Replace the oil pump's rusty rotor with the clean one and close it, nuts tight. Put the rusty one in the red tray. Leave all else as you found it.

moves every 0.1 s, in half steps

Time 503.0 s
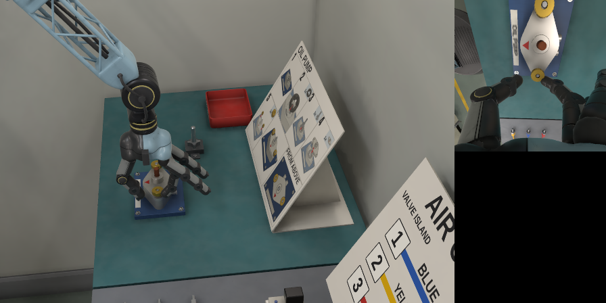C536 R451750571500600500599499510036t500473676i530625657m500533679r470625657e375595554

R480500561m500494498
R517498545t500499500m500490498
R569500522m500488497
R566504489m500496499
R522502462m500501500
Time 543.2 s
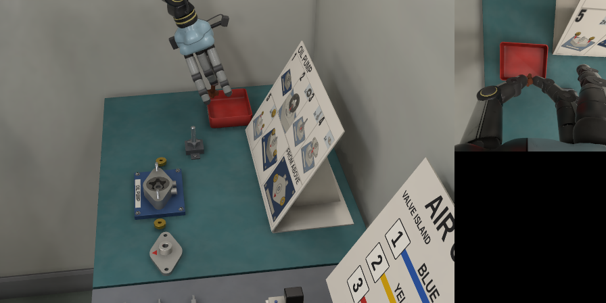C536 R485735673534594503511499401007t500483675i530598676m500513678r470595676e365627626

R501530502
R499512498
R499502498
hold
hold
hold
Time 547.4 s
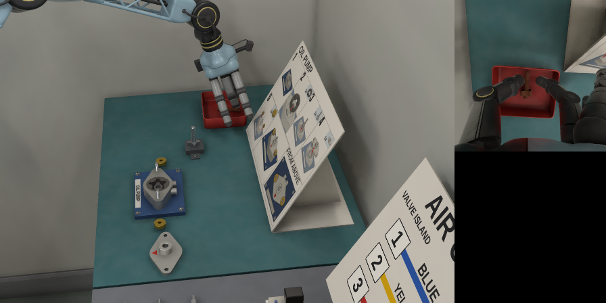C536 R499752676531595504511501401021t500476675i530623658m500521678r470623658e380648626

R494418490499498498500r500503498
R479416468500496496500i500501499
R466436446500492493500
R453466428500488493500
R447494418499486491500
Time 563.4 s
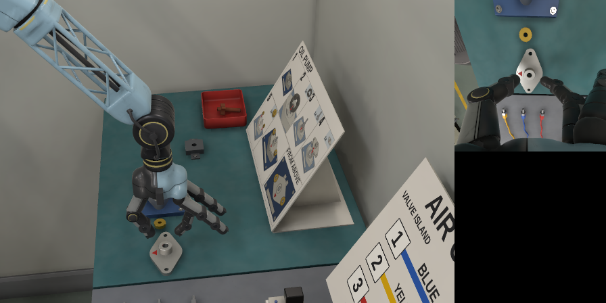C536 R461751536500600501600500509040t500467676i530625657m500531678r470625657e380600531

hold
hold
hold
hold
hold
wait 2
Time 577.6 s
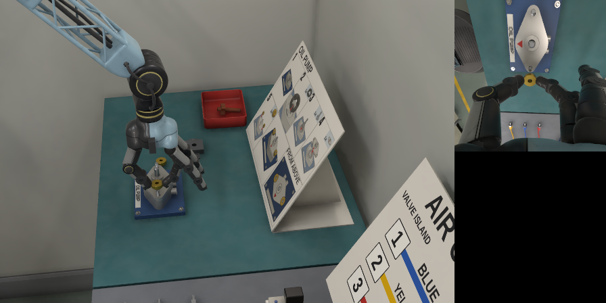C536 R454743571500600500599500511021t500476676i530600675m500521678r470602673e374594548

R497518523i500499500r500495502
R499516505r500494503
hold
R500498500i500497501
hold
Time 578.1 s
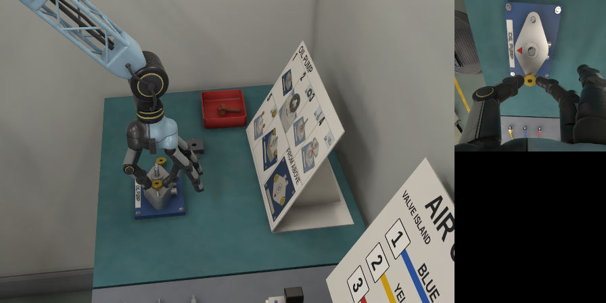C536 R454746573500600500599500511021t500476676i530597675m500521678r470595676e376595550

hold
Ri500498501r500499500
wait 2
R500502500
R500506500
R500510500
R499512498
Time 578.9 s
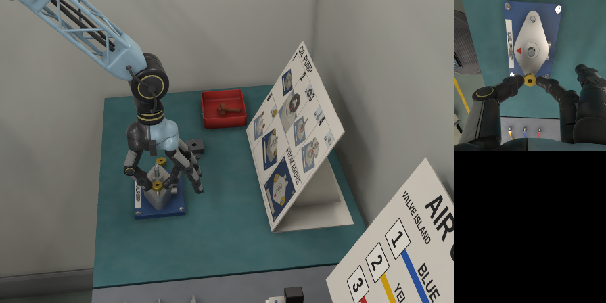C536 R454747573500600500599500511021t500476676i530595676m500521678r470594676e376596550

R499512498
R500512500
R500512500
R500512500e508506493
R500510500
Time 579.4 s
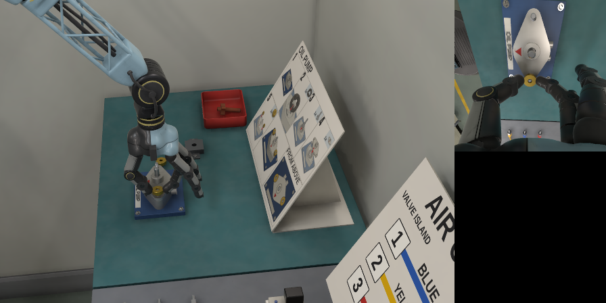C536 R454750573500600500599500511021t500476676i530595676m500521677r470594676e378597550

hold
R500500500
R500500500
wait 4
Rt500506498m500492497
Rt500502499m500497499
Rt500499500m500501500
hold
Rt500499500m500501500
Rt500499500
Rt500497500m500503500
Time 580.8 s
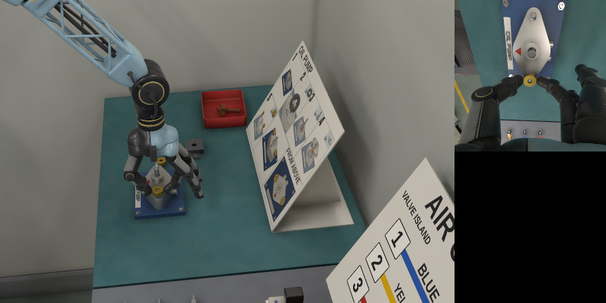C536 R454750573500600500599500511025t500474676i530595676m500523678r470594676e378598549

Rt500497500
Ri500502499r500502499
Rt500499500i500515492r500515492
R501500497i500519489m500501500r500517491
R502500480i500522486m500501500r500517490
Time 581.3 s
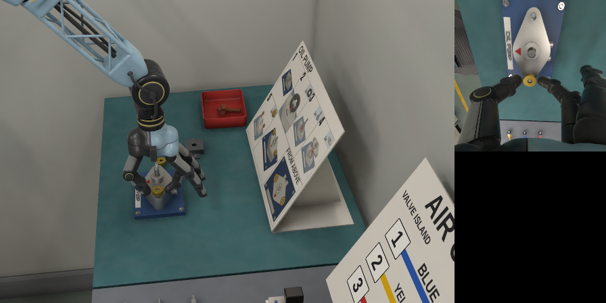C536 R454750572500600500599500511030t500471676i530607670m500525678r470606671e378598549

R507502464i500516489r500515489
R524502470i500511492r500513490
R537502492r500510492
R522500522i500503497
R495498540i500502498
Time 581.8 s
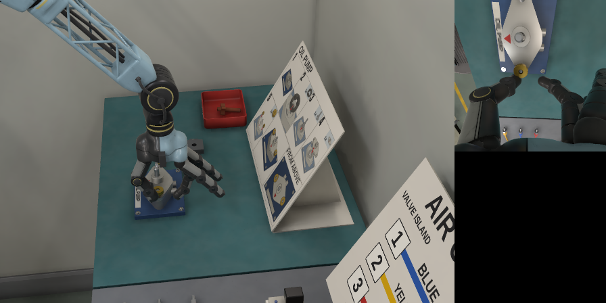C536 R459751568500600500599500511034t500469676i530623658m500526678r470623658e381600547

R496496560
R506498569t500506499
R474498543t500511498
R430498504t500512497
R440496473t500505499
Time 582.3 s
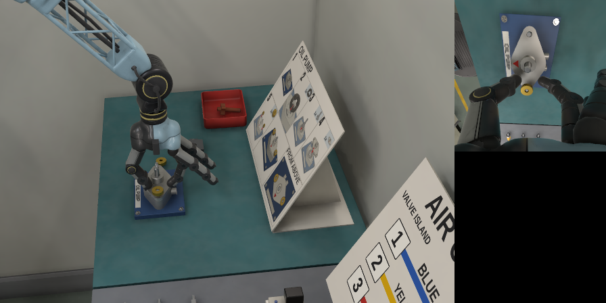C536 R452750578500600500599500511031t500472676i530625657m500526678r470624657e377597553

R486500457t500501500
R504506444t500498500
R496504433t500498501m500497500
R527502459m500492499
R571502495m500489498
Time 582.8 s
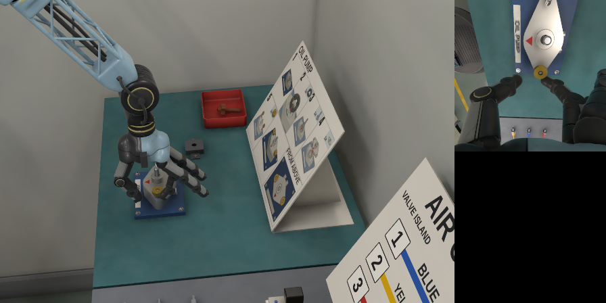C536 R451750567501600501599499511035t500471676i530624657m500529679r470624657e377596547

R559502526m500495499
R513500541m500499500
R498494559m500501500
R506498569t500506498
R473500541t500510497
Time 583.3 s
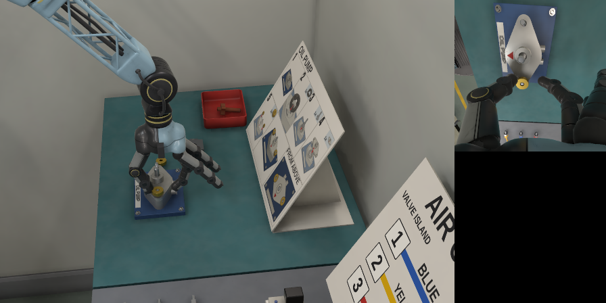C536 R458750577500600500599500511039t500463678i530625657m500526678r470624657e381600552

R430498504t500512497
R442496472t500505499
R487500459t500500501
R504506444t500498501
R495504436
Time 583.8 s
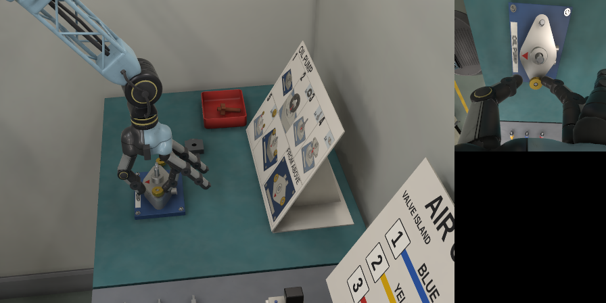C536 R450751572501600500599499511038t500472676i530625657m500534679r470624657e376596550

R527500459m500491499
R571502495m500488498e540534488
R560502527m500495499
R513500541m500500499
R496494560m500502500
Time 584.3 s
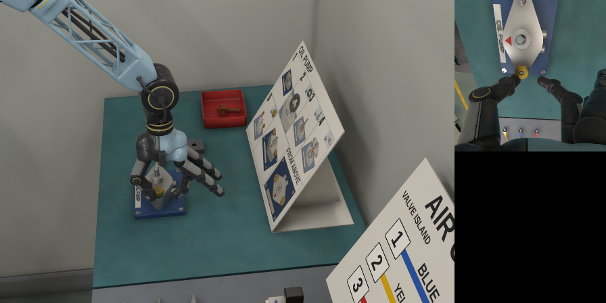C536 R458750569499600500599501511035t500466677i530625657m500525678r470624657e381600548

R506498569t500506498
R474500543t500510498
R430498504t500511497
R440496473t500505499
R487498459t500501500
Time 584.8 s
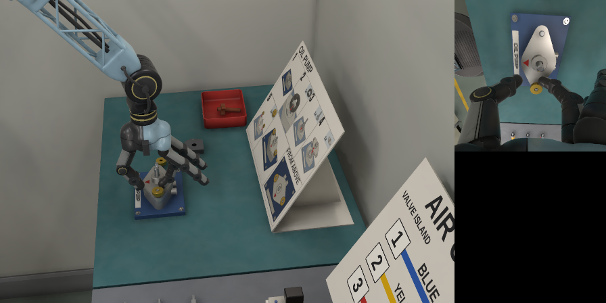C536 R448750577501600500599499511031t500473675i530625657m500527678r470624657e376596552

R504504444t500499500
R497504435
R527502459m500491499
R572502497m500488498
R560502527m500496499
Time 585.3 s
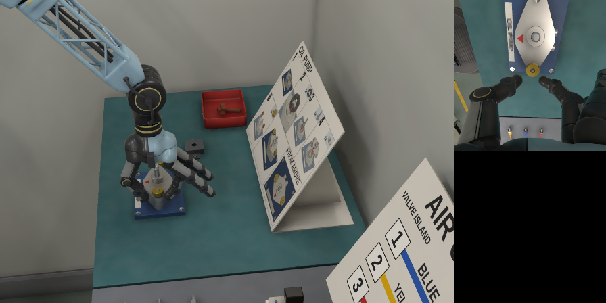C536 R456750567500600501599500511031t500472675i530625657m500526678r470624657e379598547

R513500541
R498494559t500502500m500501500
R506498569t500505499
R474500543t500510499
R430500504t500512498
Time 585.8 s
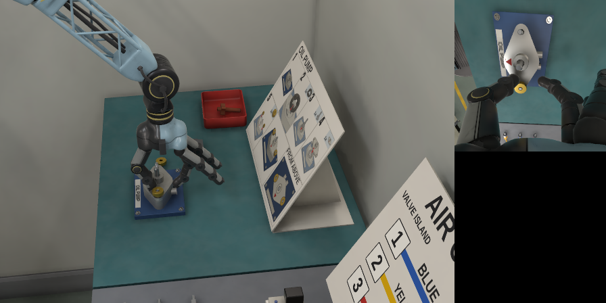C536 R457751579500600500599500511034t500468676i530625657m500526678r470624657e380600553

R442496472t500505499m500501500
R486500457t500501500
R504506444t500498500
R495506436
R528500460m500491499
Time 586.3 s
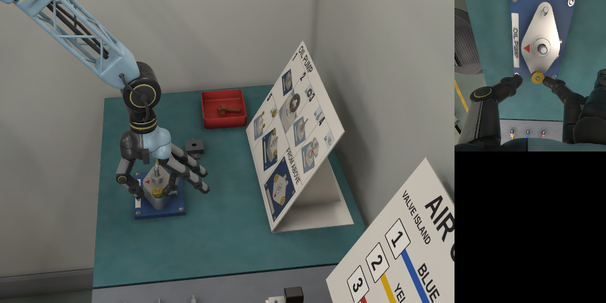C536 R449751569501600500599499511040t500472676i530625657m500535679r470624657e376596548

R571500495m500488498
R559502526m500495499
R513502541m500499500
R498496559m500502501
R506498569t500506499m500502500e506506526
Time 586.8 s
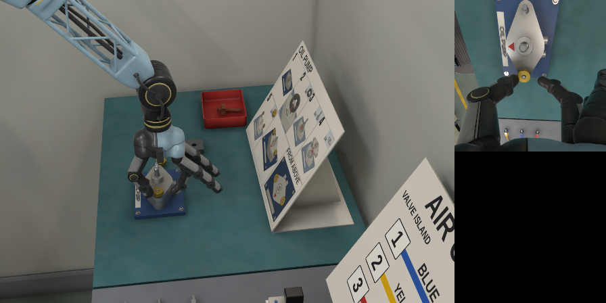C536 R457750573500600500599500511039t500463677i530625657m500525678r470624657e380600550

R474500543t500510498m500501500
R430500504t500512498
R440498473t500505499
R486500457t500500501
R504504444t500498500
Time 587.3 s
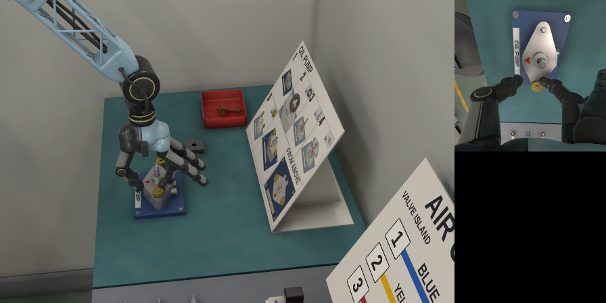C536 R450750575501600500599499511034t500473675i530625657m500530679r470624657e376596551

R495504436
R528500460t500499500m500491498
R571502495m500488497
R560502527m500495499
R513500541m500500501
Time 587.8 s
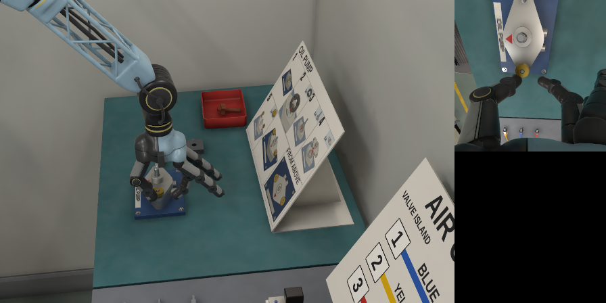C536 R459751568499600500599501511032t500469676i530625657m500525677r470624657e381600548

R498494559m500502501
R506498569t500506499
R474502543t500510498
R430500504t500511498
R442496472t500504499
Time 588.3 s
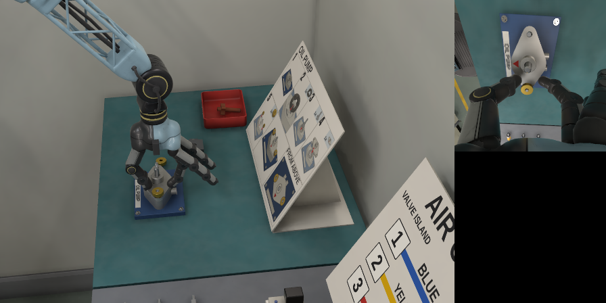C536 R452750578500600500599500511031t500472676i530625657m500527678r470624657e378597553

R486498457t500501500
R504506444t500498501
R487506434t500498500
R480502454m500491498
Rm500487497
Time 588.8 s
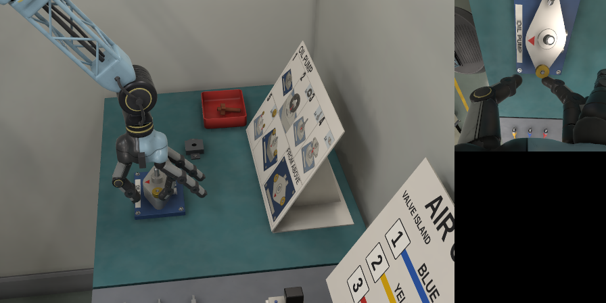C536 R448750566501600501599499511036t500471676i530625657m500531679r470624657e375595547

Rm500491498
hold
R505500501m500495499
R545500506
R583502514m500499500
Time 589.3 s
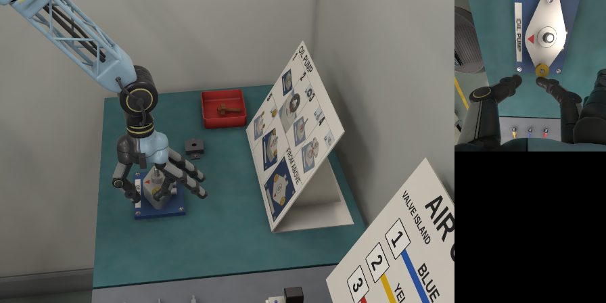C536 R450750567500600500599500511027t500471676i530625657m500521677r470624657e376596547

R563500528m500503500
R513500541m500504501
R498496559t500503500m500504501r500501500
R511500570t500506499m500503501e508510525
R506504545t500509499
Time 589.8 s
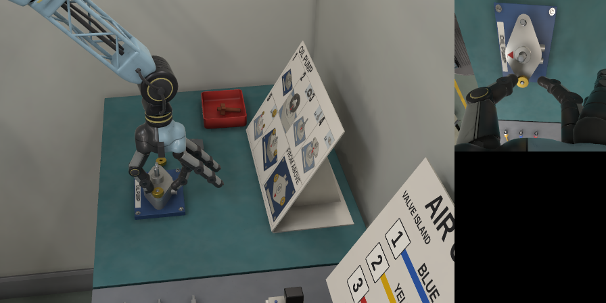C536 R458750577499600500599501511038t500464677i530625657m500525678r470625657e381600552

R483502510501498497500t500511498
R466498490501492497500t500508499
R471498487501482497500t500504499
R486502485502472499500t500499500
R495500484503464498500t500497500
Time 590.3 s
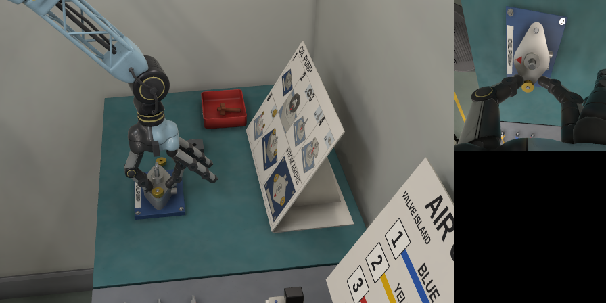C536 R453750577501600500597499523028t500475675i530625657m500526678r470625657e378598550

R499500482502462496500
R500502484502460496500
R501502486501460497500
R500500488502460499500
R500500496502460499500
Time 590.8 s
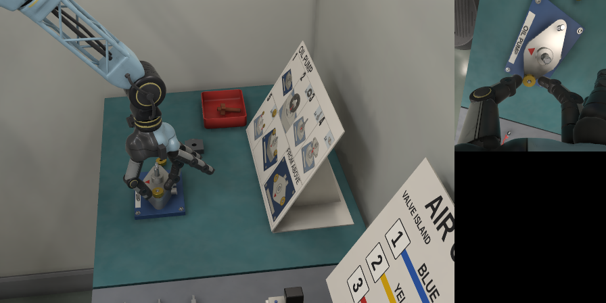C536 R454751573503600502583496555031t500472675i530625657m500526678r470625657e378598542

R501500497502462499500
R502500499500466500500
R501500502500470500500
R500502500500478500500
R500506500500488500500
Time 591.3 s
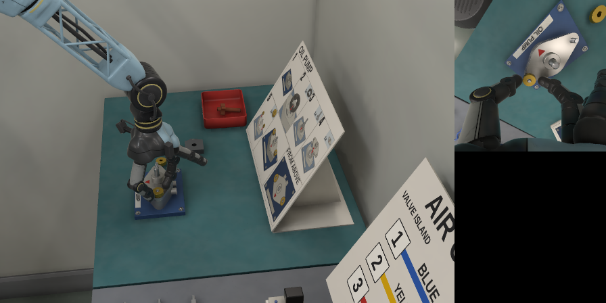C536 R454751573503600503564495577031t500472675i530625657m500526678r470625657e379599538

R500506500500494500500
R500502500
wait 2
Rt500501500m500499500
Rt500504500m500496500
hold
Rt500504500m500496500
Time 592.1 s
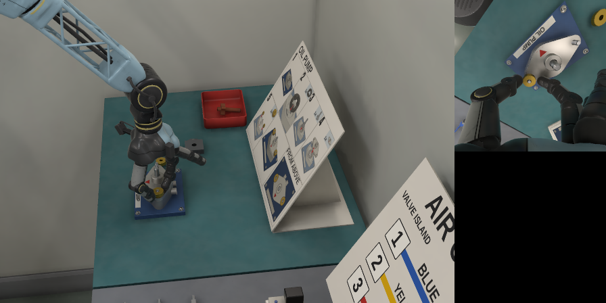C536 R454751573503600504562495578027t500474676i530625657m500524678r470625657e380599537

Rt500499500m500496500
Rt500498500m500496500
Rm500496500
Rt500505499i500499501m500494498r500499501
Rt500518494i500494505m500476490r500495504
Rt500529488i500493506m500461479r500493506
R500500500501502502500t500531486i500492506m500457475r500493506
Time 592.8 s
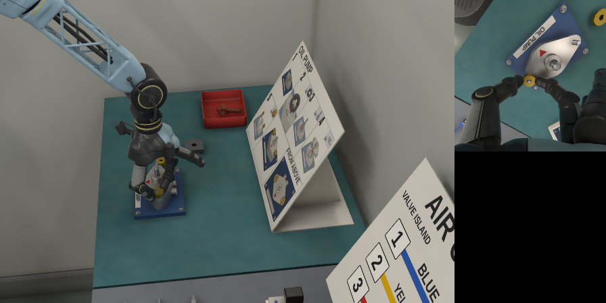C536 R454751573503600504562495578020t500475675i530620661m500519677r470621660e380599537

R500500500500514500500i500492506m500456475r500492506
R500500500500526500500t500530486i500492506r500492506
R500500500500532500500i500492505r500492506
R500500500500532500500i500492505r500492505
R500500500498532501500i500492505m500457475r500492505
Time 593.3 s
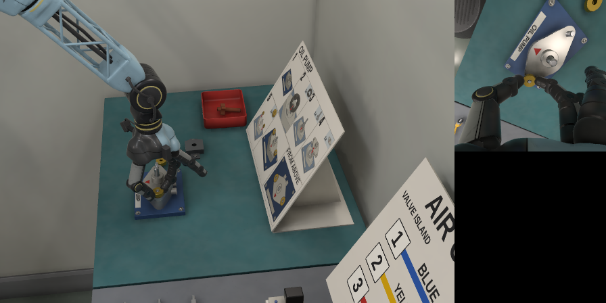C536 R454751573503600504577495564019t500476675i530608669m500518677r470610669e379598540

R498500501498530501500i500492505r500494504
R500500500500522500500i500492505r500493504
hold
Ri500496502r500498501
Rr500498501
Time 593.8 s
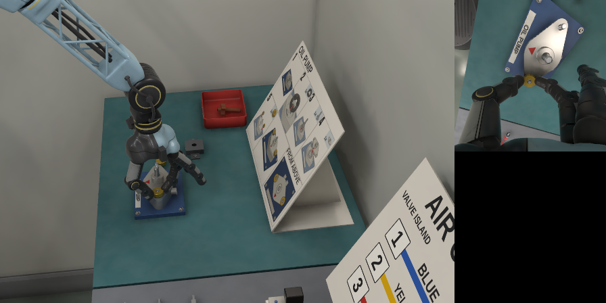C536 R454751573504600503585495553019t500476675i530597676m500518677r470600674e379598543

Rt500523490i500499500m500466483
Rt500508498i500501500m500488496r500499500
Rt500499500m500500501
Ri500501500m500501500
Rt500499500r500501500
Rm500500499
Rt500498500m500502500
Rt500494500i500509495m500508500r500508495
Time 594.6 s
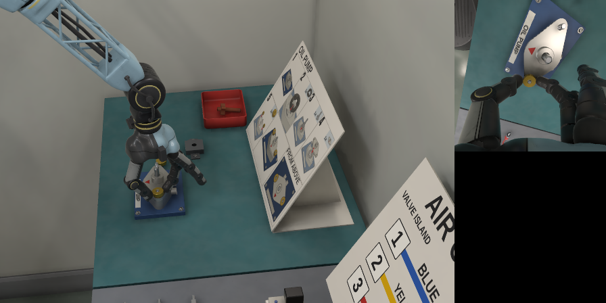C536 R454751573504600503585495552025t500473676i530599675m500522677r470600674e379598543

Rt500492500i500517489m500510501r500514491
Rt500495500i500518488m500510501r500514491
Rt500499500i500515488m500508501r500514490
R500500500i500511491m500505501r500511491
R500496500m500499500r500509493
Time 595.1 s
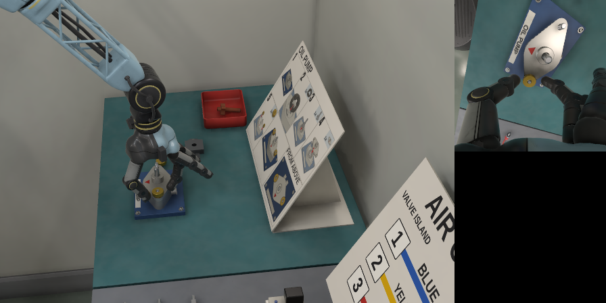C536 R454751573504600503585495552042t500468676i530621660m500533678r470620661e379598543

R500484500i500504496m500497500
R500470500i500502498
R500448504m500498500r500501499
R500436512500504500500
R499448522498516501500
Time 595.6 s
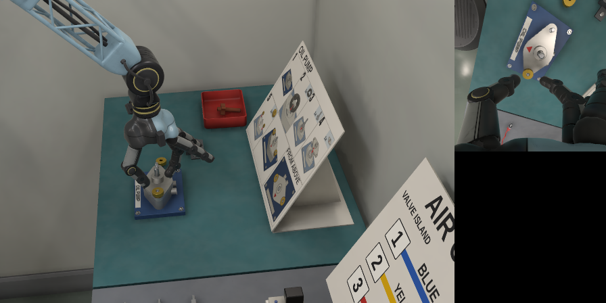C536 R454740574504600503586495550038t500468676i530624657m500530678r470624657e373593543

R498476532499530503500
R497494539499536503500
R497498541499538503500
R498498543498538501500
R499502545498538501500
